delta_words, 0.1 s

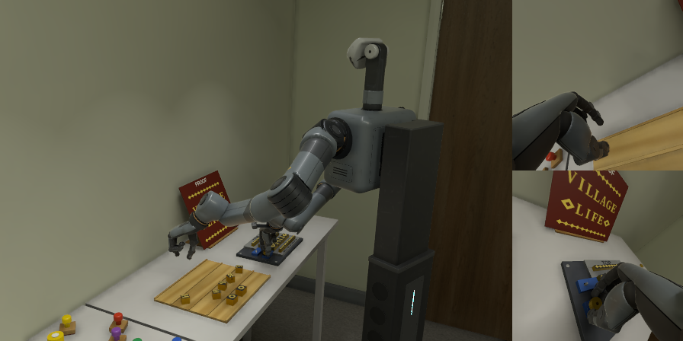R 54 772 1635, 1 100 2, -22 -2 98, 20, tips 16 28 123, 25 65 125, 6 65 124, -13 41 60. L -230 680 1400, -3 100 2, 98 3 -22, 16, tips 16 -24 123, 25 -68 125, 6 -44 75, -13 -40 66. Base. Camera 1613, 1 27 96, 100 -2 0

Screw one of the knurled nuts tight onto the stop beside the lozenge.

R up 1 away 2 ccw 26 tipleft 1 open 6t500497500i500504500m500503499r500500500 L right 1 up 1 away 1 tipaway 0 open 1t500500500i500500500m500500500r500500500 B500500500
